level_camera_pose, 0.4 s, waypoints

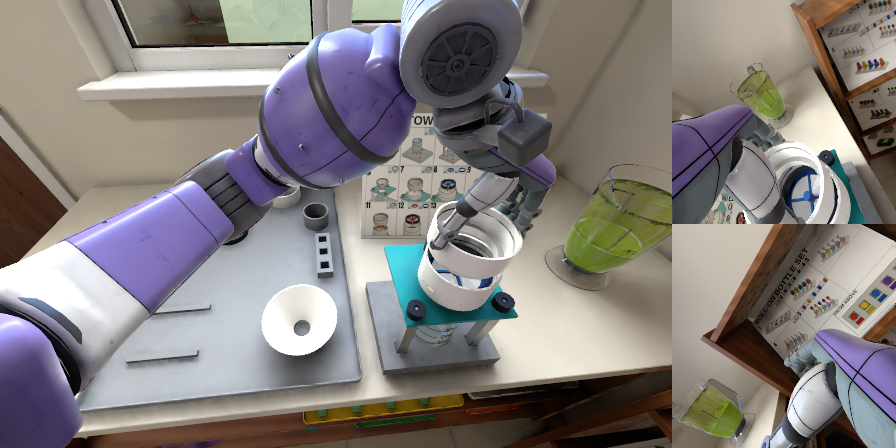R 355 406 -59, 21 0 98, 98 0 -21, 96, tips 15 -12 123, 21 106 124, 4 106 125, -13 107 122. L 177 226 224, -2 100 -1, -96 -2 -28, 96, tips 15 13 122, 21 -99 126, 4 -97 125, -12 -95 121. Base. Head 24 43. Camera 500, 0 69 73, 100 0 0
R589602235521500598598500479096t500500500i500500500m500500500r500500500 L544556306498600499404498472096t500500500i500500500m500500500r500500500 B500500500 E500500

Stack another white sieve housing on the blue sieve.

R589602235520501598598499480096 L545560306488599494405487473080t498489502i500506502m500510500r500502501 E502500
